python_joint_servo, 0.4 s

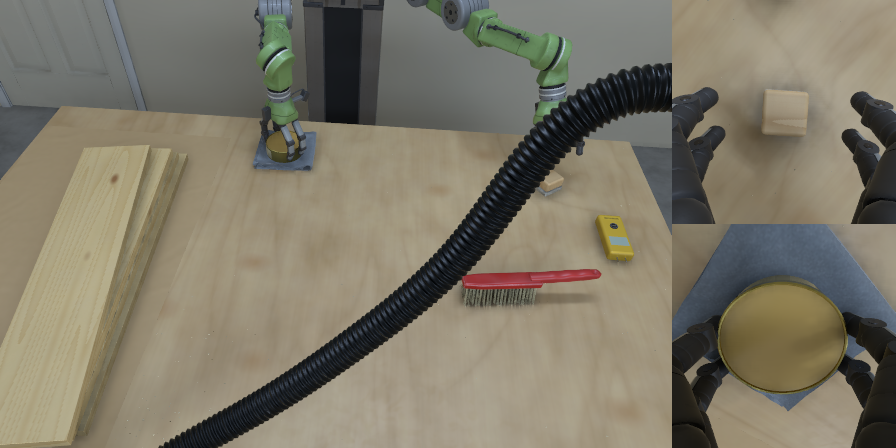R joints -11 12 63 26 137 125 101, 587 -95 894, 0 1 -100, 68 73 1, 88, tips 18 -53 147, 18 51 146, -18 49 146, -18 -52 146. L joints 35 42 36 22 25 -90 120, 649 600 960, 32 25 -91, 62 -79 0, 108, tips 18 62 147, 18 -62 147, -18 -62 147, -18 62 147. Torso joints 713. Camera 1725 173 1784, -69 -8 -72, -11 99 0
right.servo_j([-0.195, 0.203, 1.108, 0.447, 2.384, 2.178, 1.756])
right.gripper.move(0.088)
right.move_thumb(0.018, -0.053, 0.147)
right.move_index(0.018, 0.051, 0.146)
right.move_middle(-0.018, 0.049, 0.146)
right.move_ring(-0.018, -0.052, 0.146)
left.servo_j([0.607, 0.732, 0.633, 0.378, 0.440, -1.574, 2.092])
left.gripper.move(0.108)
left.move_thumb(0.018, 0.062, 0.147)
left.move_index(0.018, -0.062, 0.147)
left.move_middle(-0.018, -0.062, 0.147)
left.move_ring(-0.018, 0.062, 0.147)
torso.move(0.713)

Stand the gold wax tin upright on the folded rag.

right.servo_j([-0.178, 0.259, 1.127, 0.386, 2.359, 2.204, 1.713])
right.gripper.move(0.073)
right.move_thumb(0.018, -0.031, 0.146)
right.move_index(0.018, 0.016, 0.142)
right.move_middle(-0.018, 0.015, 0.141)
right.move_ring(-0.018, -0.017, 0.143)
left.servo_j([0.607, 0.731, 0.620, 0.394, 0.441, -1.577, 2.093])
left.move_ring(-0.018, 0.063, 0.147)
torso.move(0.715)
